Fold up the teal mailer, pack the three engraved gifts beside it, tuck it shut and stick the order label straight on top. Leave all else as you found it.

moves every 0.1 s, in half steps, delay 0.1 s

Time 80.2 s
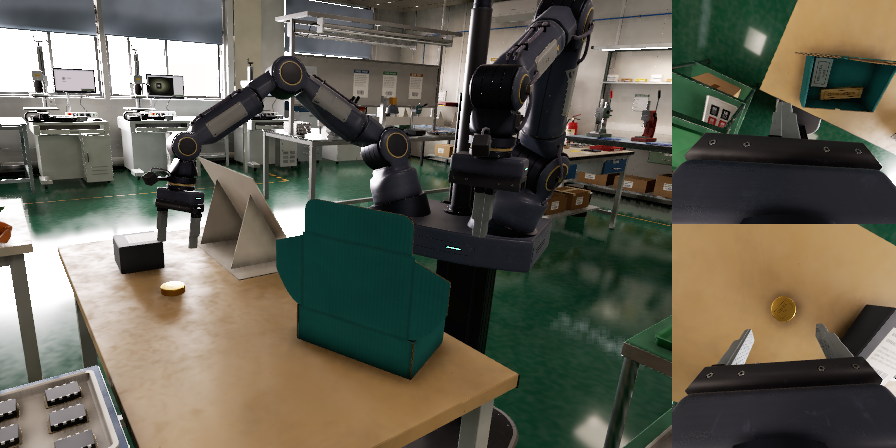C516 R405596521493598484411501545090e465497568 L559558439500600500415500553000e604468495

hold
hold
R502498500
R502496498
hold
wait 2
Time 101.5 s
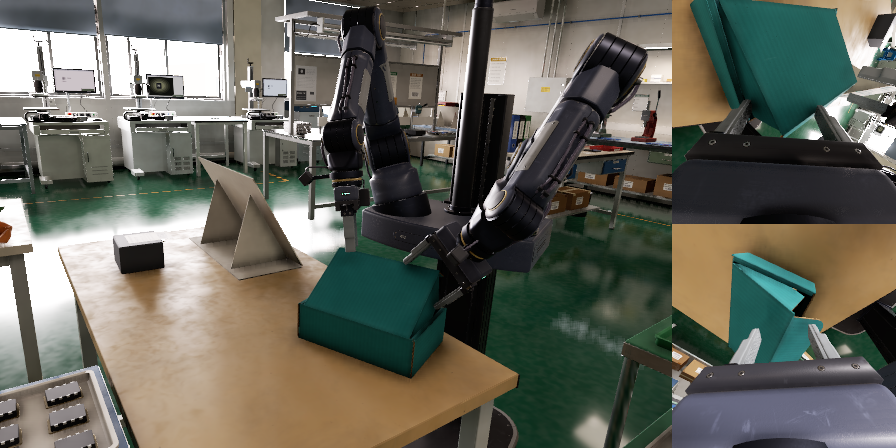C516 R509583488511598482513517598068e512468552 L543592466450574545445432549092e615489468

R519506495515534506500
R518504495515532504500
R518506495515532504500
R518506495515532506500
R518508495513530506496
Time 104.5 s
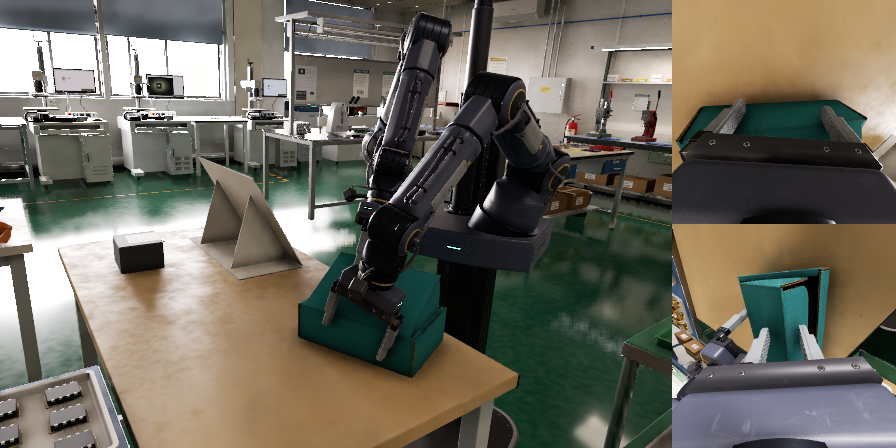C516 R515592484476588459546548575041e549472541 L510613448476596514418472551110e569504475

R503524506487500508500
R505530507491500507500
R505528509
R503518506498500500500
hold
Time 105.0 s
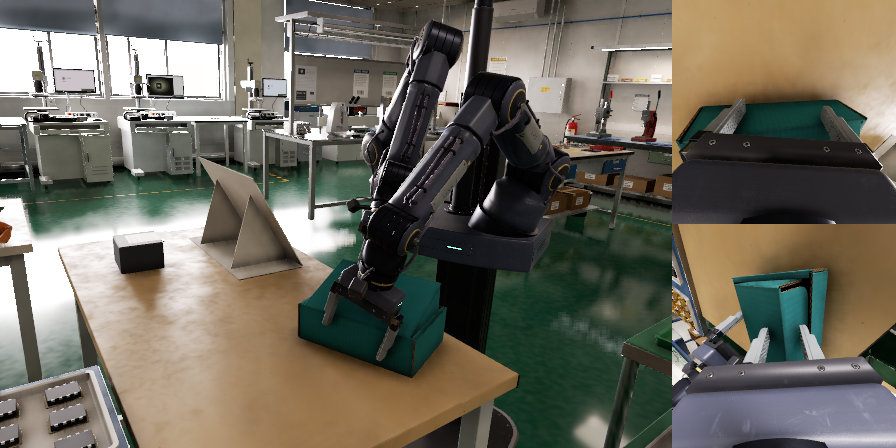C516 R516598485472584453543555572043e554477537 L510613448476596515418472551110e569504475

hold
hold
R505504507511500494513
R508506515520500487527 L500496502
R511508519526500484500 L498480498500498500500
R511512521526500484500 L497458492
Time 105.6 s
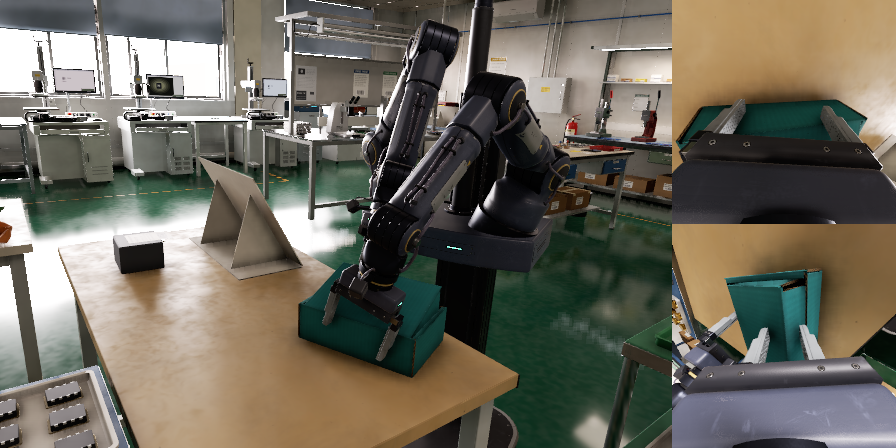C516 R517599486475588459545548575042e550476537 L510613448476596515418472551110e570504475

R511520519522500487500 L497428492
R508526513517500489500 L497412492500498502500
R503532508515500490500 L492426489507490509500
R503532506513500492500 L489446481515482518460
R501520504507500495500 L487460478517478522460
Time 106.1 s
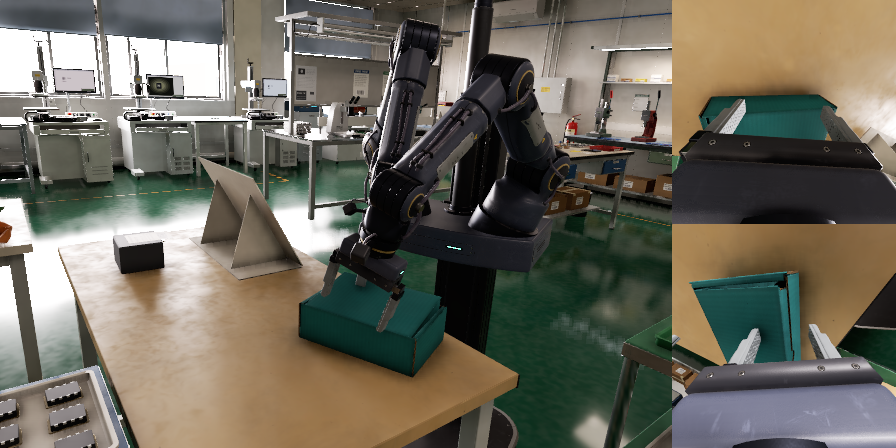C516 R519605490486596476550528582070e541477534 L508596446473595515417469547110e574496478

R502500502 L483460478518478524460
R501460504 L476464485518478524460
R498424510500498500480 L468470489518478524460
R491418536500494500500 L461478496518478524460
R480430559498490502500e475446589 L456486500518476524473
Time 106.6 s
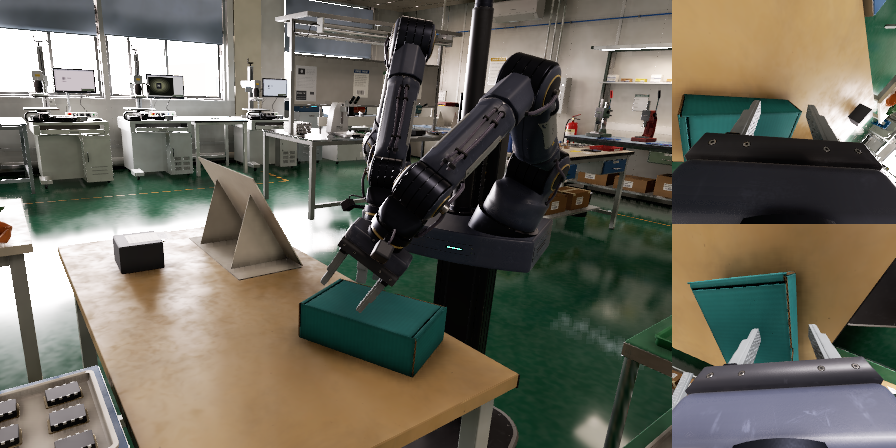C516 R519599491488597479550524583069e539473538 L502587440450584522419446523059e583497471

R475448576496488503500 L454494507518476524500
R474458585496488503500 L455500509518478524500
R473460589496488503500 L453500509518478524500
R472462585498488502500 L455500509516478524500
R472462587498488502500 L455500511516478524500
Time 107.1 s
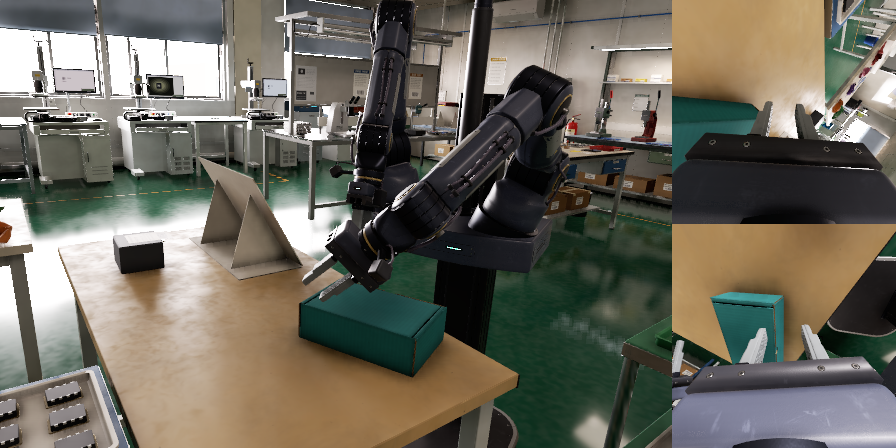C516 R512584513489596474539528588049e529459570 L488586441427565522433426493032e586505464

R474464585496488503500 L459500510515478522500
R480472568498492502500 L469500509513482518500
R486482544500494502500e463506576 L479500505510488513500
R493484531500496502500e446514575 L484500502507492509500
R493484531500496500500e403534593 L484498502505492509500
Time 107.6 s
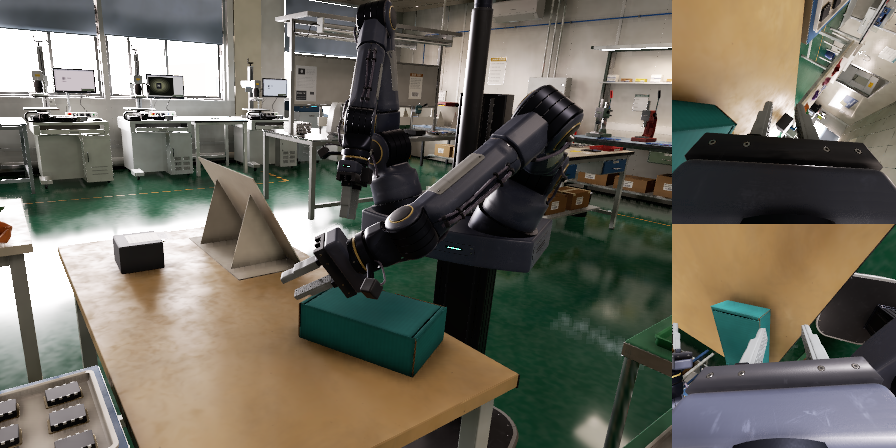C516 R507577529491595471532530590049e521458592 L480586443415551516447419475032e588512460

R493488535500496500500 L486498504505492509500
R490490530 L481500507507490509500
R490490516499500504500 L469500509512486514500
L469500507513482518500
L484500500508488513500
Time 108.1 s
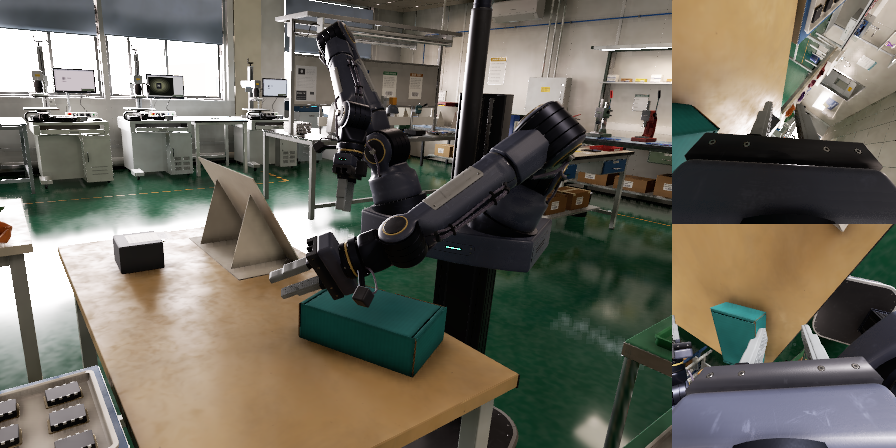C516 R504574536491595470529531591049e496471614 L474586444410541512457417464032e590519457

hold
hold
hold
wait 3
R503500504
hold
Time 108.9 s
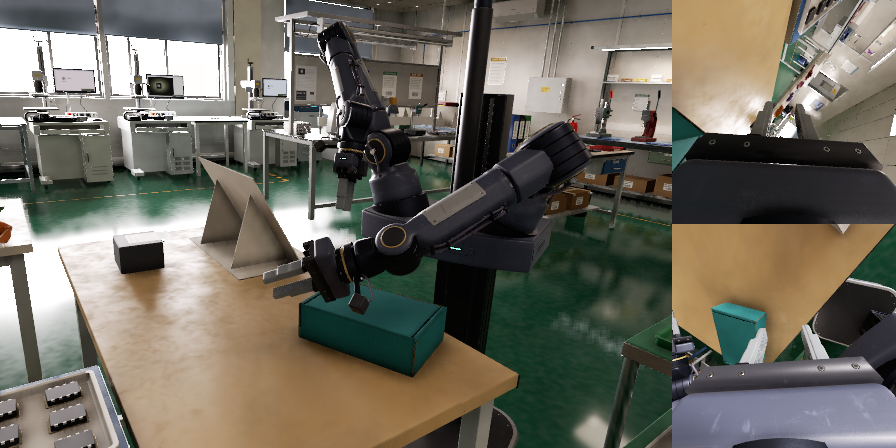C516 R504574536490595470529531591049e497470614 L471587444407536508464416459032e592525455

hold
hold
B501500496
B502499487
B504498474
R500498502 B506497462
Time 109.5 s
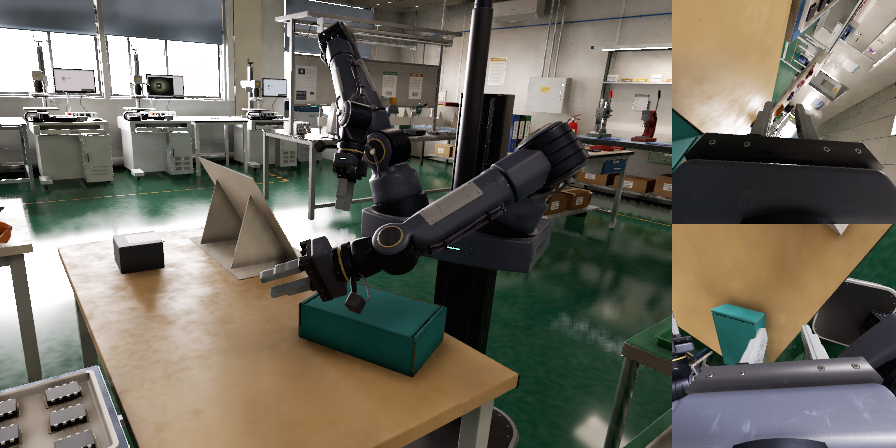C516 R503574537490595471530531590049e497470615 L469587446407536510463416460032e589525454

B508496451
L500498502 B510496441
B511495435
B512494427
B512494424
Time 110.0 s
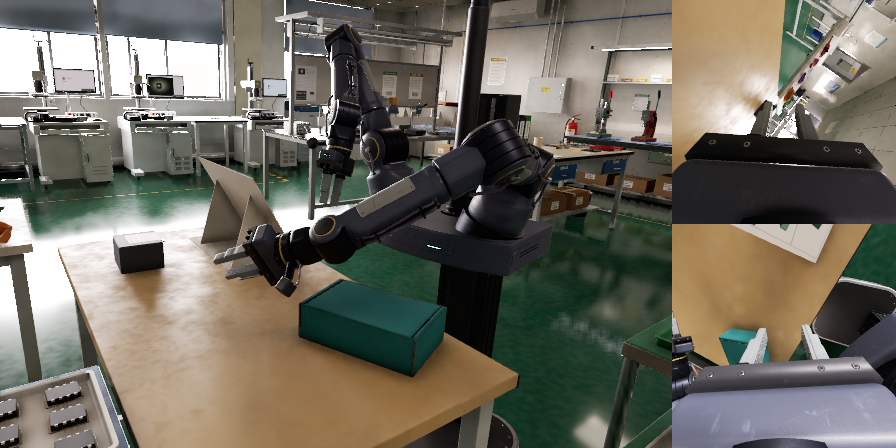C516 R492574553484595474549531581049e504470632 L439587471411536530456416469032e554525454

B513494422
B513494423
B512495428
B511495432
B510495438
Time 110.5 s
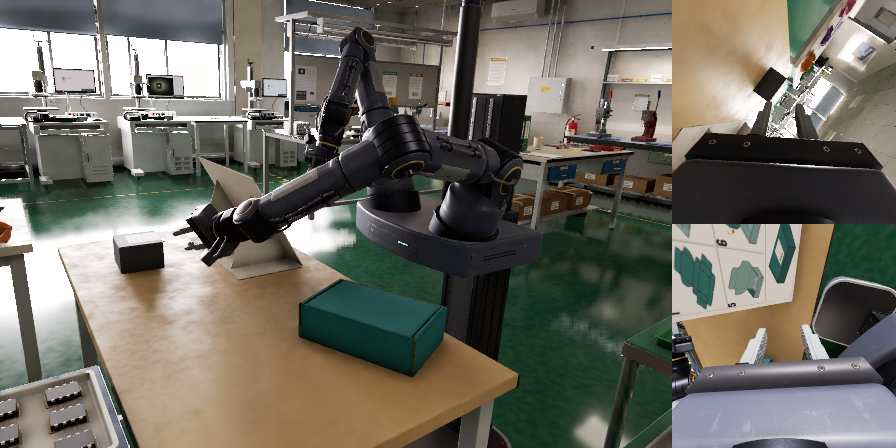C516 R484574574478595478568531566049e514471646 L412587508422536551449416481032e523525461

B508496449
B507497458
B505498470
B503499482
hold
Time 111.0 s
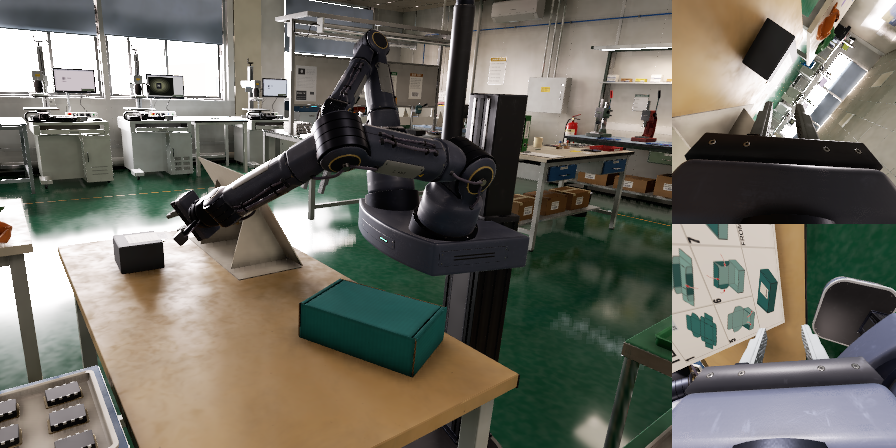C516 R482574589474595483579531553049e525471655 L399587538432536564447416491032e500525471

hold
hold
hold
hold
L499520522503500506500
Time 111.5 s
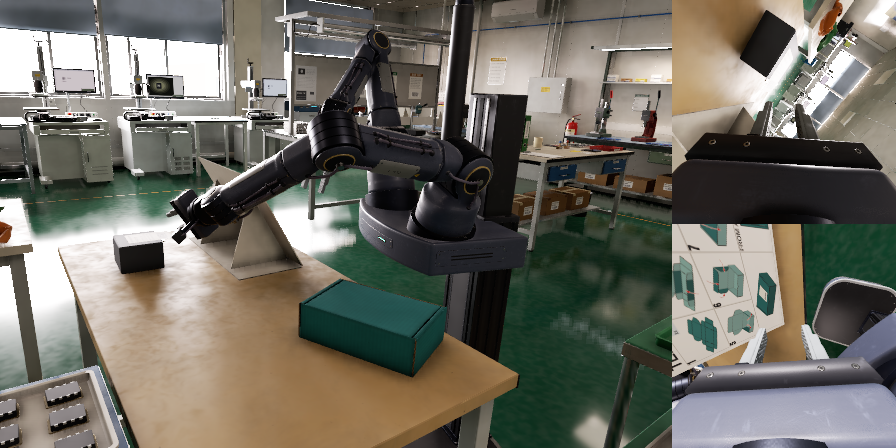C516 R482574590474595483580531552049e525471655 L399587540433536565446416491032e498525472

L494540543504500514500
L491550552506498515500
L491546550506498515500
L486542553506498515500
L475536552504498516500
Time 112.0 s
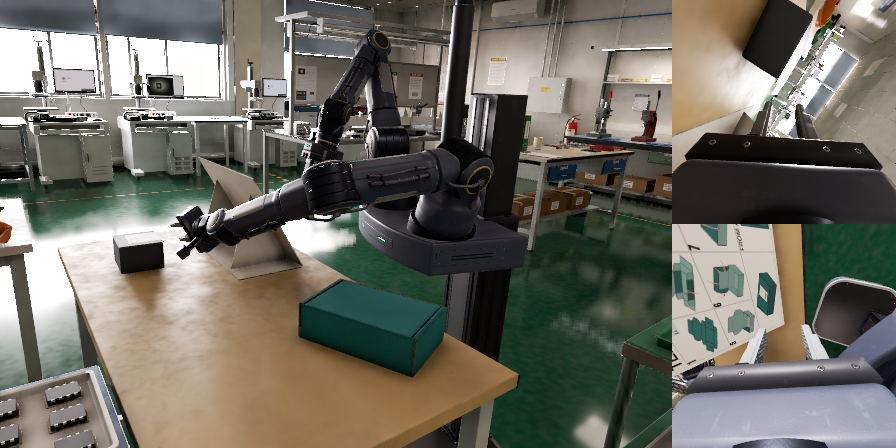C516 R482574590474595483580531552049e525471655 L396597552429525566456411487032e497547472

L465528550
L458520547
L463510538
L474506528
L488502514
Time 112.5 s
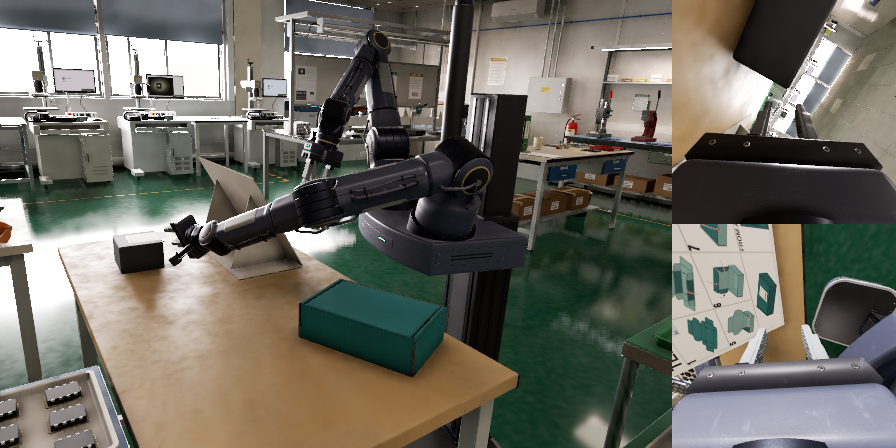C516 R482574590474595483580531552049e525470655 L386604564428521566461409486032e491559488

hold
L502496498
L502496498500500500468
hold
L502498500
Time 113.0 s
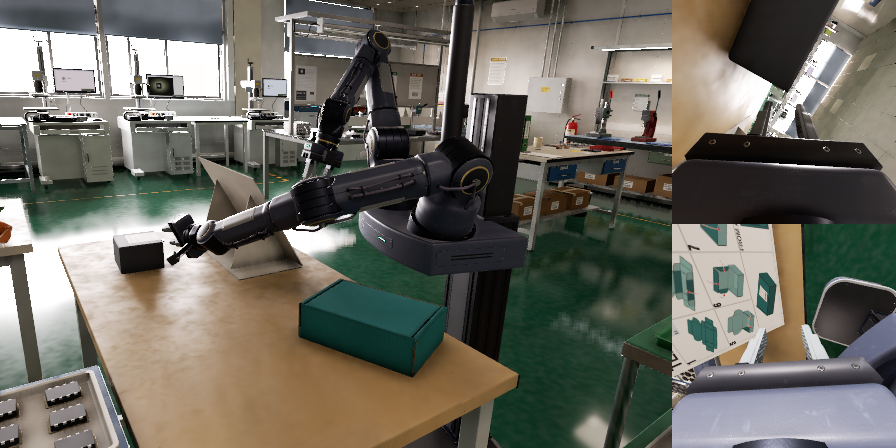C516 R482574590474595483580531552049e525471655 L385604565428521566461409486032e490558492

hold
hold
hold
L504506499502500498500
L504500499505500493500
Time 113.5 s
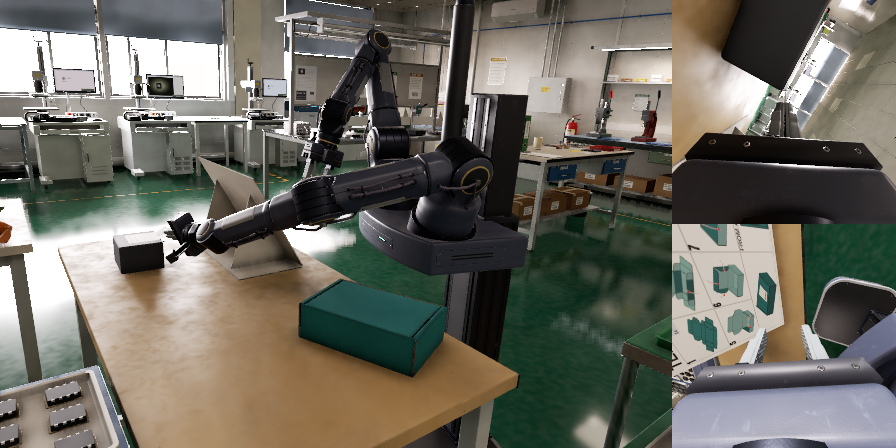C516 R482574590474595483580531552049e525470655 L385602565427519566462408485000e490558492

L504488499508500489500
L499468496516500484500
L493446493523500478500
L486434490523500478500
L484428484520500483500
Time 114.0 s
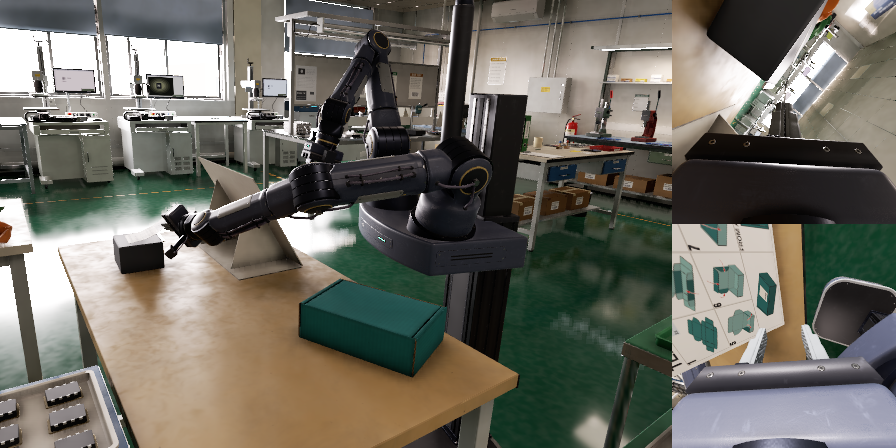C516 R482574590474595483580531552049e525471655 L383595564430519568451417473000e488552492

L497426468509500495500
L514430456499500506500
L515454465495500509500
hold
L504498501
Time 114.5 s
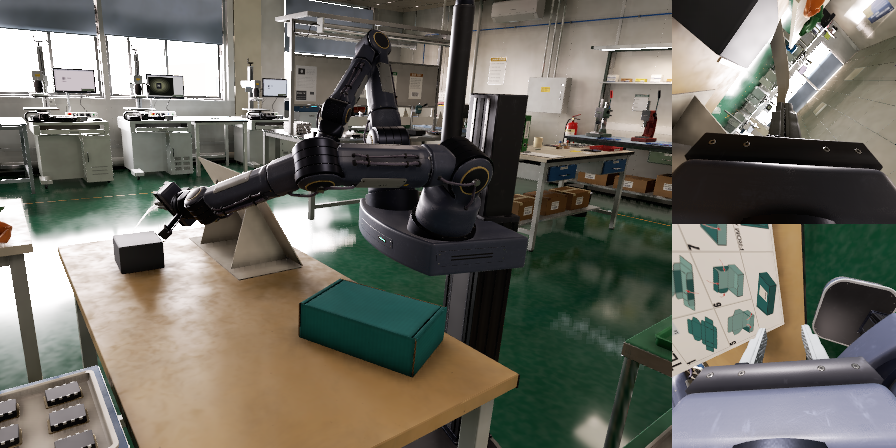C516 R482574590474595483580531552049e525471655 L383579556430517569450419469000e490538486

hold
hold
L533496463
L562496426
L575494406
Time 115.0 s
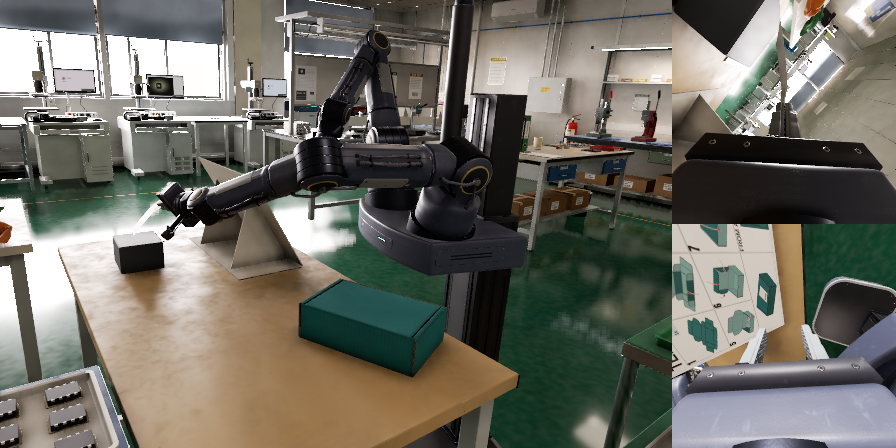C516 R482574590474595483580531552049e525471655 L387579552430518569450419470000e492538482

R503498495500500500520 L575494416
R501498482500498500500 L562494430
R501496464502496500500 L547496447500500500500
R498492456502494500500e537440367 L538498454500498500500
R495490450e540454371 L542496453502498502500
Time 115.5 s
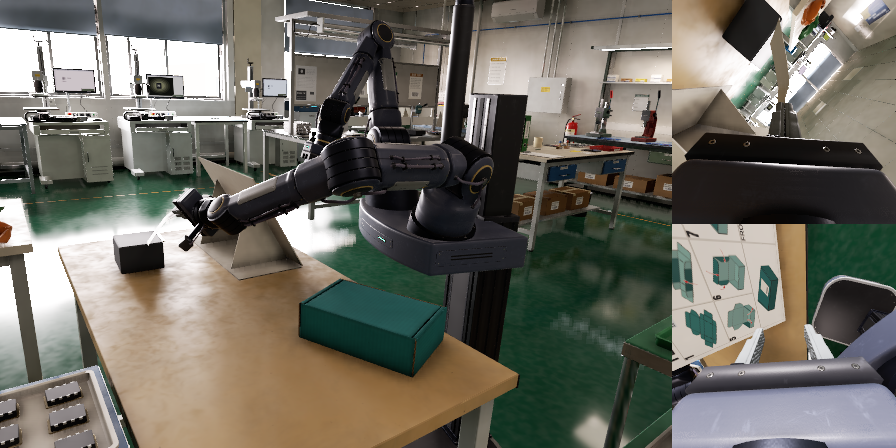C516 R482574585475595483579530554065e527465645 L403579533429518569450419469000e506535460

R495490438500494500500e518472386 L558494443504494501500
R494490420500490498500e499484397 L573496431504490499500
R495490410500490498500e491492408 L584496425504486499500
R495490410500490498500 L589496430504486499500
R495490412500490498500 L594496438504488501500
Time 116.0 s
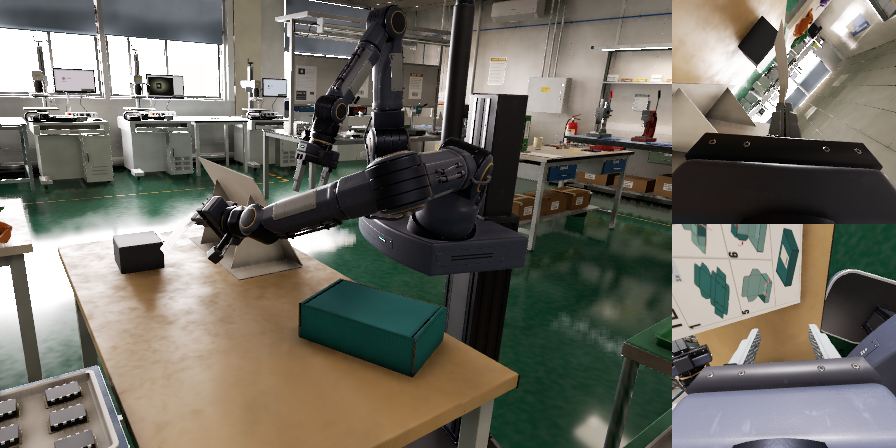C516 R480572565476596483575529559069e531457614 L421578515423515562453420462000e525538444

R495490412500490498500 L597498443504488501500
R495490410500488498500 L602500449506486499500
R493490410500488498500 L603498457506486499500
R493492412500490498500 L603498460504488501500
R497496413500490500500 L604498464504488501500
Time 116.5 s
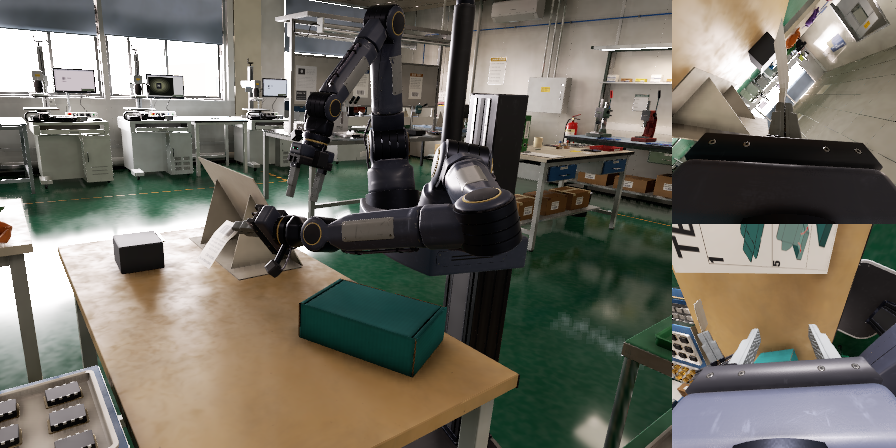C516 R478570540480596482569527567069e528459596 L447578501416513553458422453000e559550432

R499502411500490500500 L608500464504486499500
R501506413500490498500 L606500466504486499500e628480516
R501512413500490498500 L608500466504488499500e619454525
R504516415500490498500 L606500464506488501500e616438531
R508522416500490500500 L604500464506488501500e605424539
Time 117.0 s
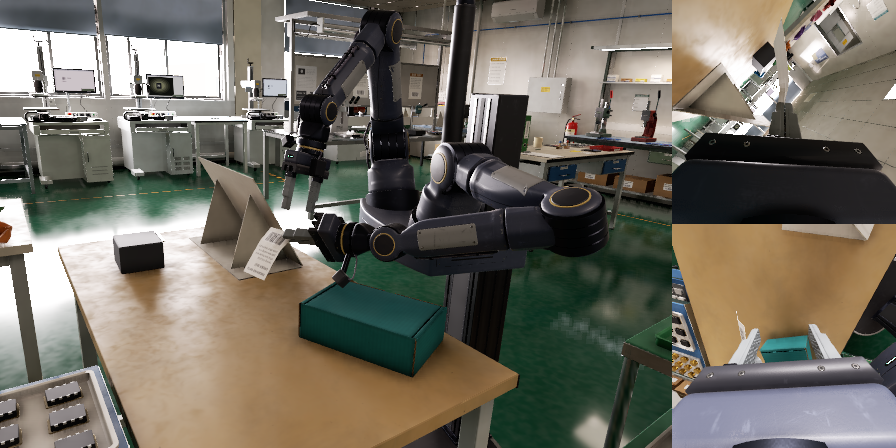C516 R478572513483597481562525574069e524467575 L479577489409511541466424444000e601546438

R510526416500490500500 L606500464506486499500e594410549
R510530418500490498500 L606500464504486499500
R512534419500490498500 L607504460504486499500
R513534421500490500500 L603508457504488501500
R512534419500490500500 L602510455504488501500
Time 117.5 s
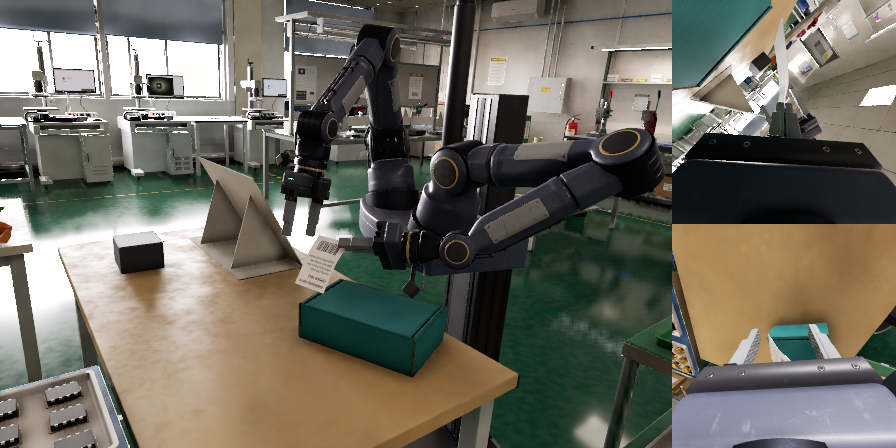C516 R480580493486597481556523579069e522476560 L504578479405510530473427438000e620527450

R512536419500490498500 L600516449506488499500e512426541
R511532426500492498500 L590518450506488499500e487432518
R507520454500494500500 L556512468e482460505
R504506485 L521504489e492490499
Le497500496
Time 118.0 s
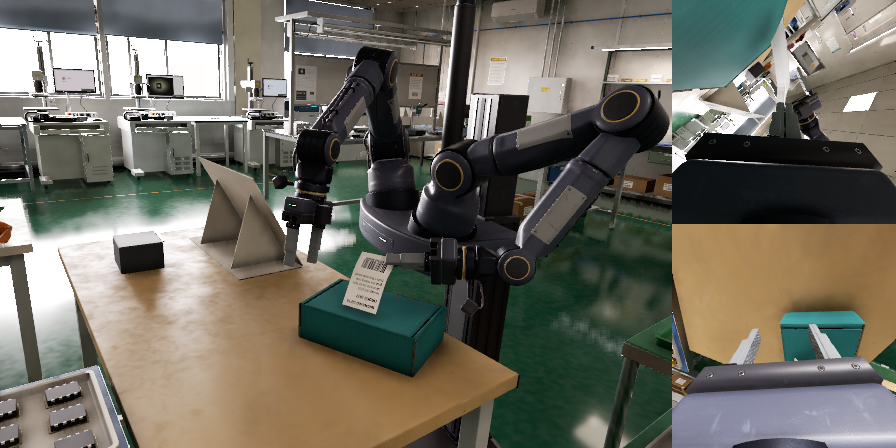C516 R483588475488598482551522583069e520490547 L525581469403509522479429432000e623510459

hold
hold
hold
R499498504
R497498507 L498500502
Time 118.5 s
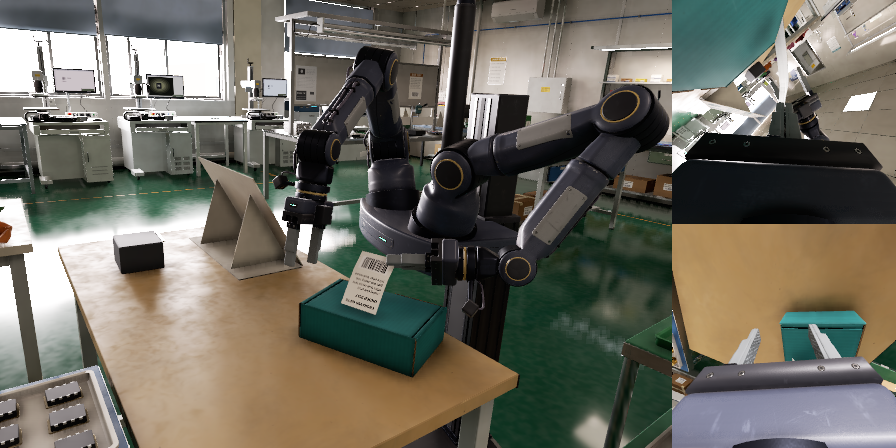C516 R483588475488597481551522583069e520490547 L525582468403509522479429433000e623510459

hold
hold
hold
R519500477 L504510501500492500500e506512501
R537504452 L506520501502486500500e510520499
R548506442 L509524507509490495500e492510489
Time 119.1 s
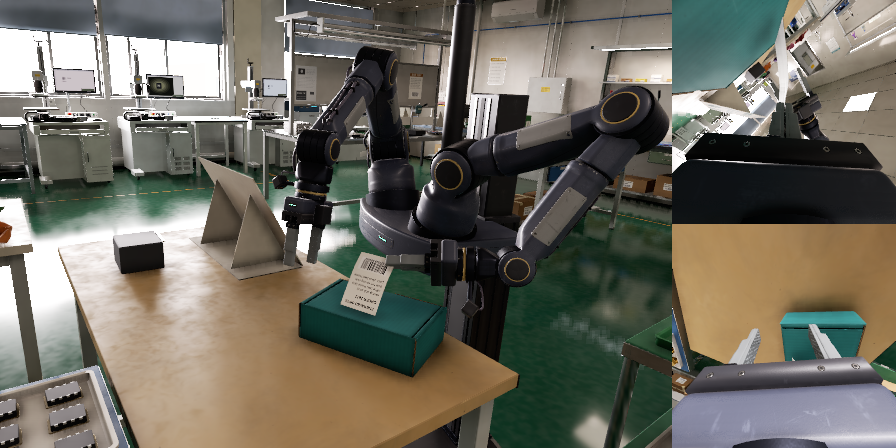C516 R484588474488597481551522583069e520491546 L525583468402509520480429432000e623511459

R546504443 L508522513519498489500e473490480
R546504441 L506518513528500486500e460478476
R546506441 L504516514532500483500e463478481
R547514447498498500500 L504516512532500481500
R550524454 L505516509532500483500
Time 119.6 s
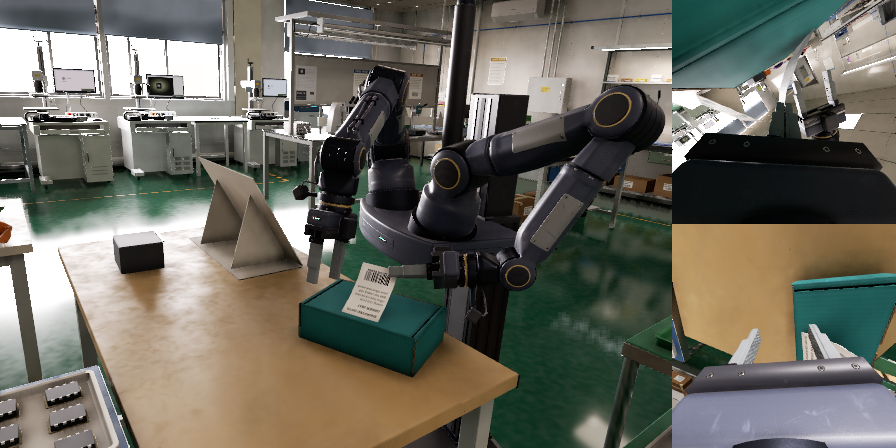C516 R496589457488598481551522583069e527502537 L527589470403515518477446419000e617509454

R550534466 L503514506528500486500
R547542479 L500510502524502486500
R529528490 L500504502515502492500
R510510499
hold
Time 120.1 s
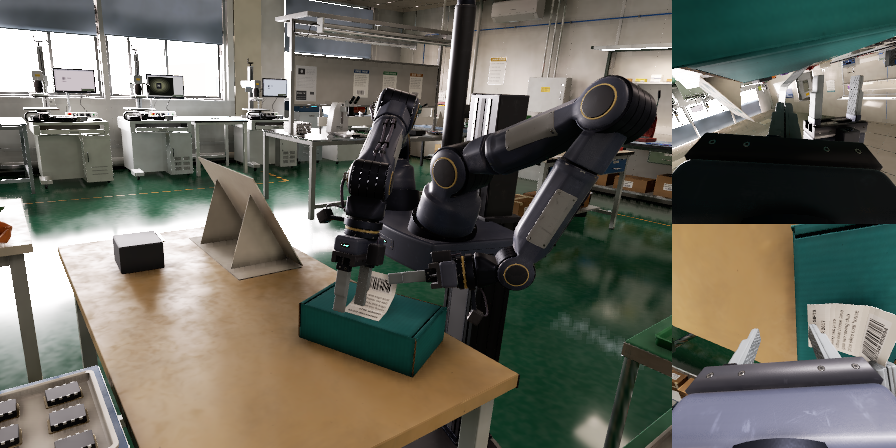C516 R508598449488597481550523584069e532514532 L527592471405523523471470409000e611506452

hold
hold
hold
hold
L501498504
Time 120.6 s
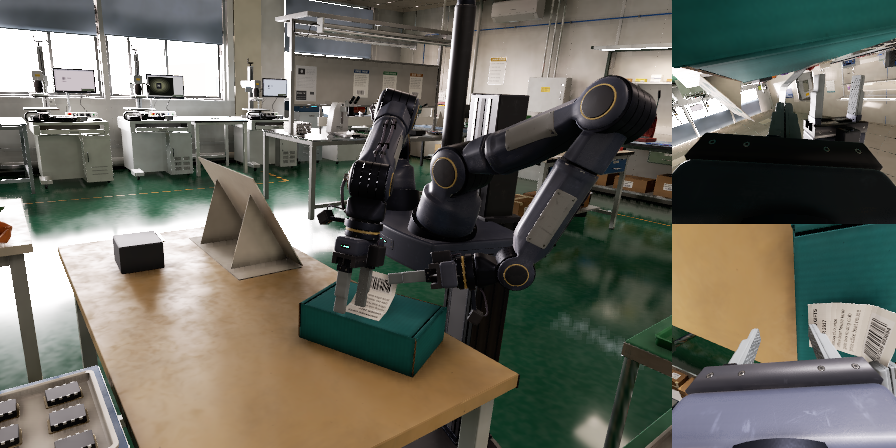C516 R508598449488597481550523584069e532514532 L527592471405523523471470409000e611506452

hold
hold
hold
R500510502 L503500504500504500500
R500520502 L505500503500508500500
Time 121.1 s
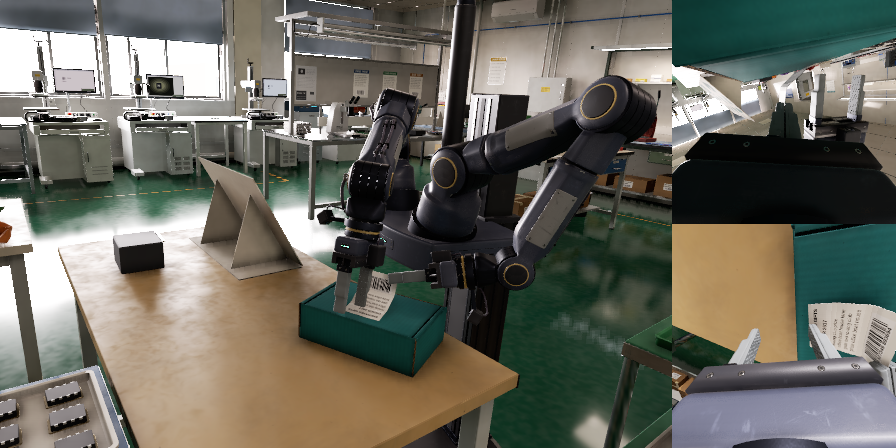C516 R508598449488597480550523584069e532514532 L527592472405523523471470409000e611506452

R500526502 L505500503500508500500
R502520502 L502500502500504500514
R503512504
L501498504
hold
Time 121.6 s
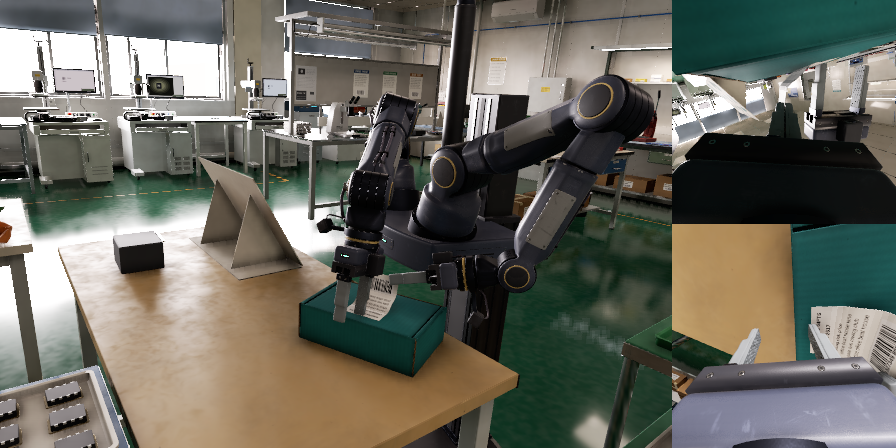C516 R508603449488597481550523584069e532516531 L528592472406523527467470411000e610506451

R501506504500500500500
hold
hold
hold
L506498501
L544496494
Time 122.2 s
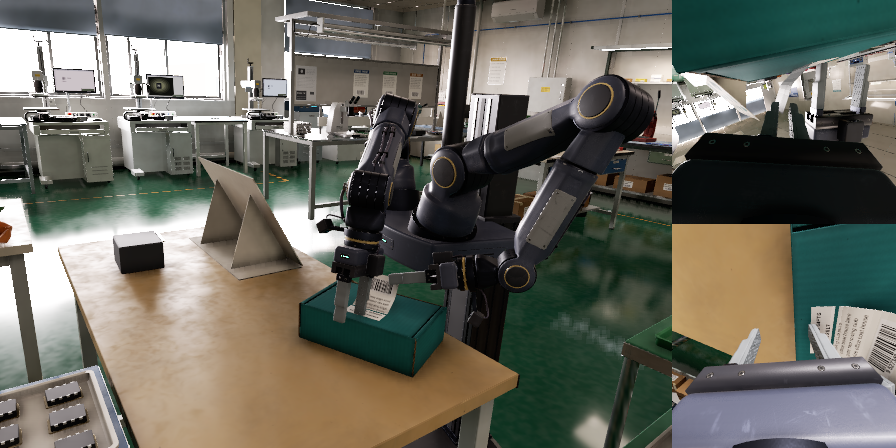C516 R508603449489598481550522584069e532517531 L528592472406523527467470411014e610506451

L581496484498500498500
L582504480495508493500
L558516481492518485500
L527534480491522481500
L507546479491522483500
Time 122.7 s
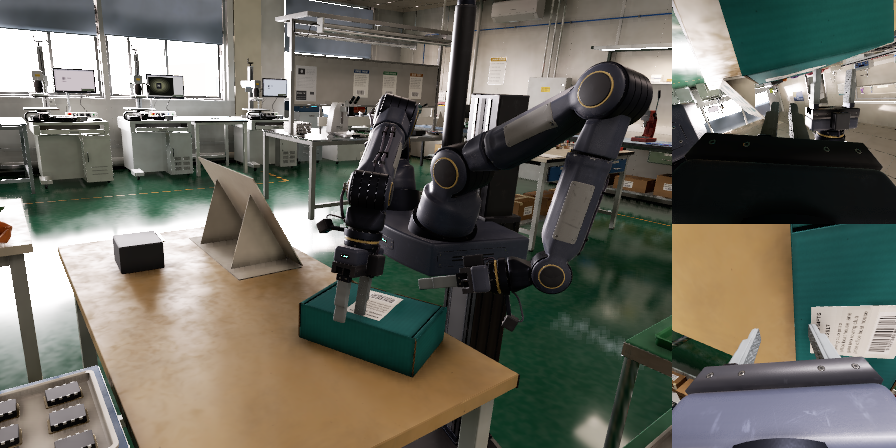C516 R508603449488597481550522584069e531517531 L543593468410529532460469414014e610500455

L500542488495514491500
R503504506 L500534498
R514504524 L500518502
R527506545 L500504502
R533506558
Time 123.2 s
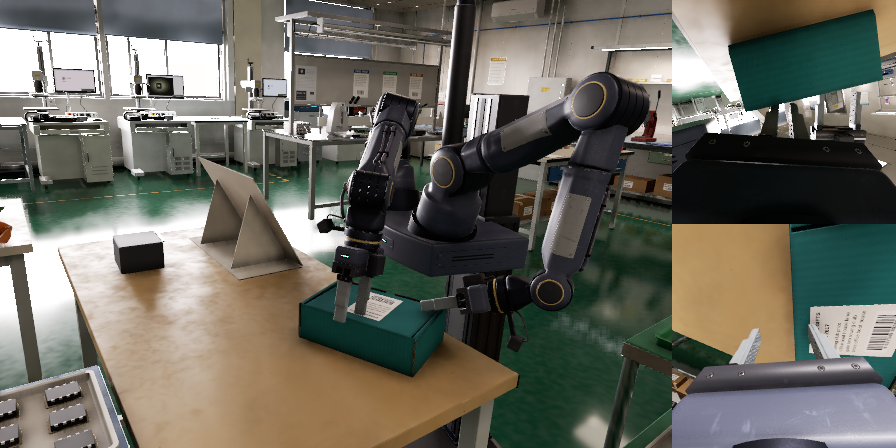C516 R509603451488597481550523584068e534511533 L544603465416537540449469420014e607504450

R535506560
R535506560
R537506557
R535506558
R532506556
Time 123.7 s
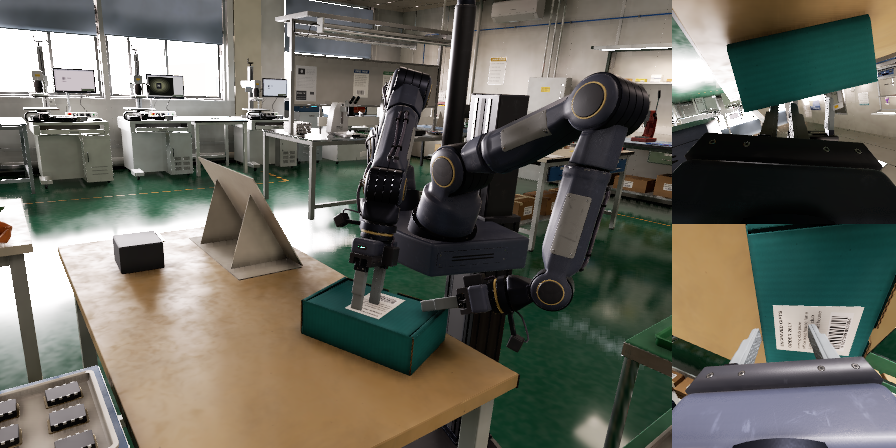C516 R517603465488597480550523584068e541499539 L544603465416537540449470420014e607504450

R522508537
R509508517
hold
hold
R503506506 L498502502
R505504505 L498504502
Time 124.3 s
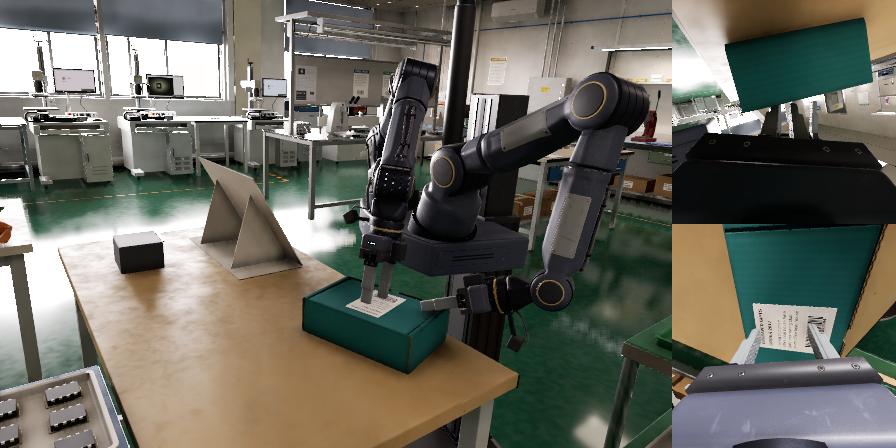C516 R520603470488597480550523584068e543496540 L544603465416537540449470420014e607504450

R515504518
R525504531
R520506525
R510508513
hold
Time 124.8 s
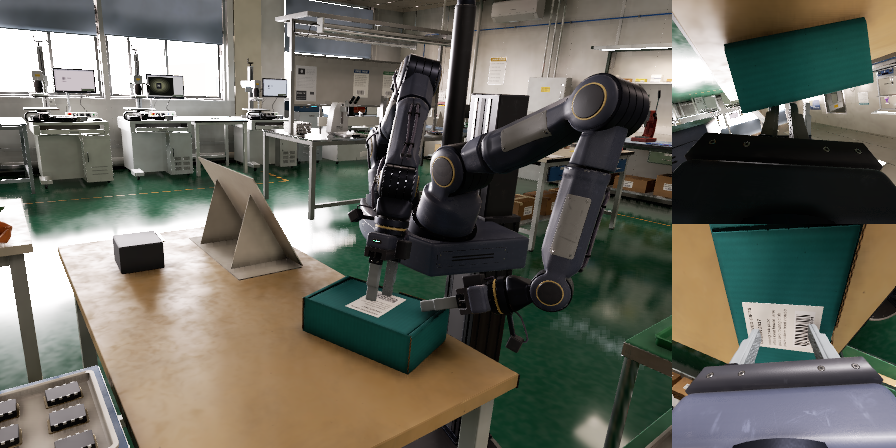C516 R523603474488597480550523584068e545494542 L544603465416536540449469420013e607505450

hold
R505492505 L500490500
R503474508 L504472497
R495442509 L516442486
R486418514498500500540 L530420469500500498540e486428541
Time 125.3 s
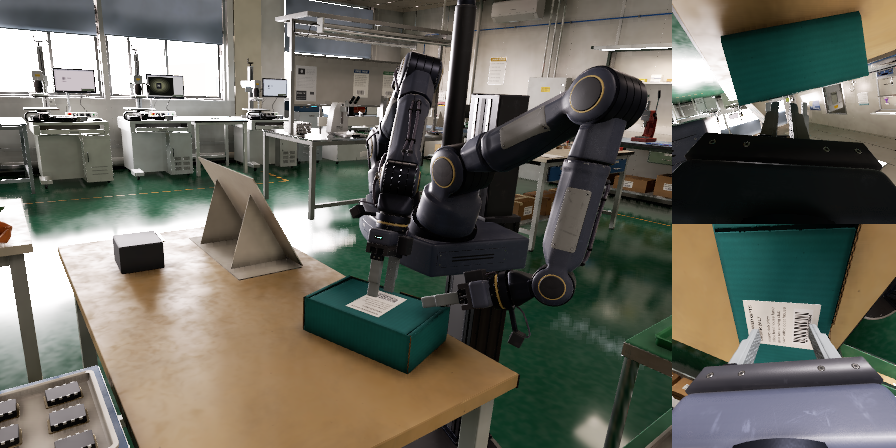C516 R523598475488597481550522584069e545491545 L546597463416537540449469420014e605499453

R465424536498498500500 L548420453500500498540
R446448559500496500500 L558438443500500500540
R435462568500496500500 L567450432500500502540
R434466570498494500500 L567460434500500502540
R436470570498494502500 L541478462500500502540
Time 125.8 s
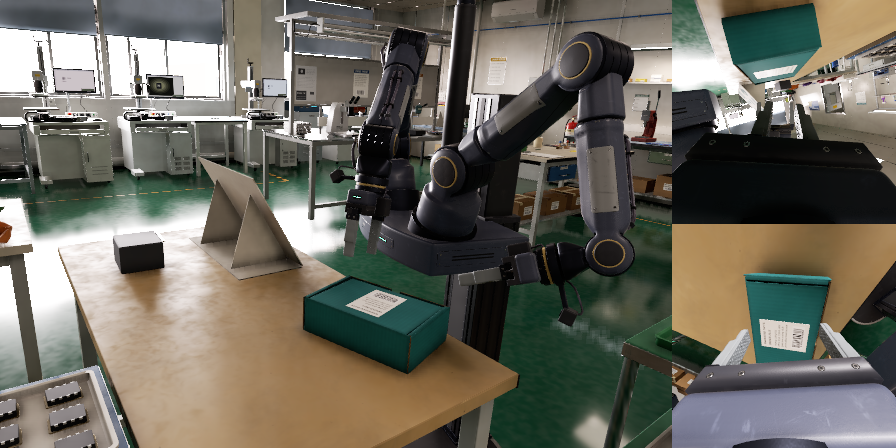C516 R511584487489597479547524585107e539478555 L559582449416538539448470420038e603489459

R434470570498496502500 L514492488500500502540
R432470573498496502500 L502498502500500500540
R437472566498496500500 L500500502500500500540
R462484542
hold
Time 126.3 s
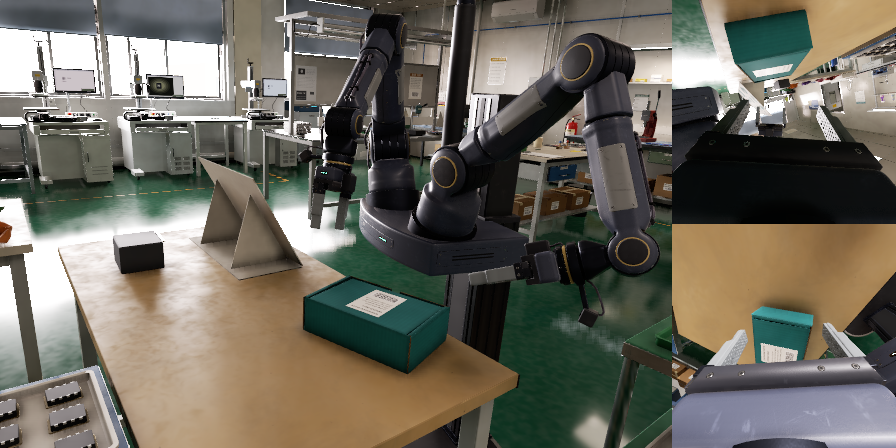C516 R494577505489597476543526586109e527468570 L563580445416538540449470420105e604489459

hold
R502498502500500502500 L500498502
hold
hold
R500500502
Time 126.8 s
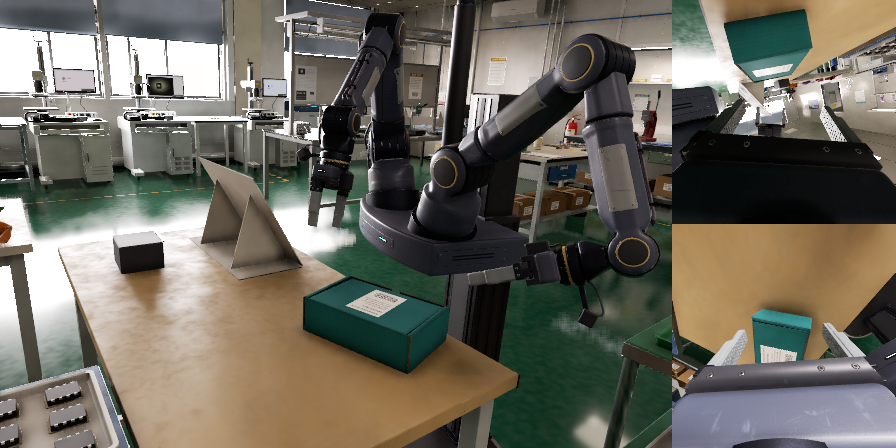C516 R494576505488597477543526586109e526468572 L563580445416537540449469420109e604489459

hold
hold
hold
hold
hold
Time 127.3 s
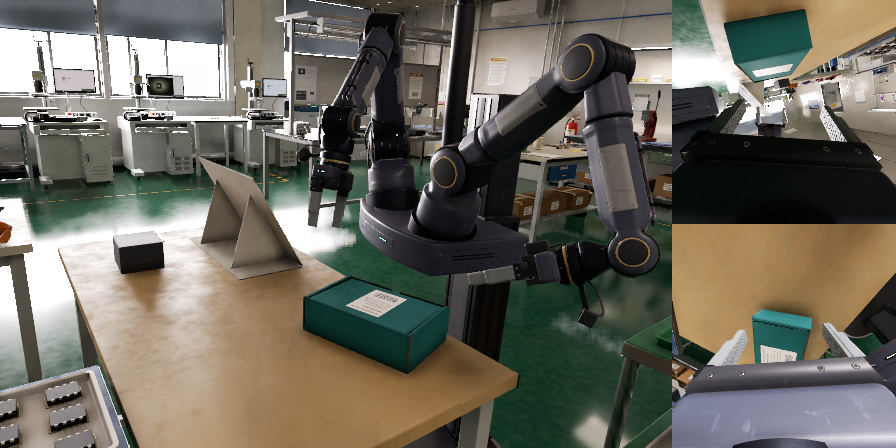C516 R494576505488597477543526586109e526468572 L563580445416537540449469420109e604489459

hold
hold
hold
hold
hold
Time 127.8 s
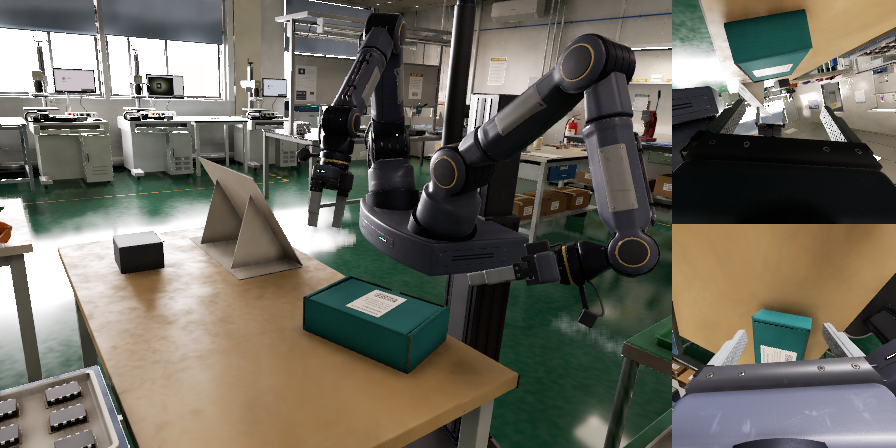C516 R494576505488597477543526586109e526468572 L563580445416537540449469420109e604489459

done
